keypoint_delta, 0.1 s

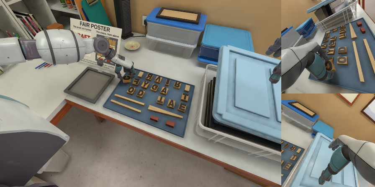R 421 266 321, 0 100 0, 50 0 87, 119, tips 21 -14 152, 30 130 154, 6 130 155. L -89 595 580, 1 100 -1, -99 1 -12, 28, tips 21 -25 153, 22 -90 155, 8 -56 78. Camera 1465, 0 80 60, 100 0 0

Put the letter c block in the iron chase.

R500500500501500500501500500t500500500i500500500m500500500 L452500511521500494485500510t501487498i502513498m500500500
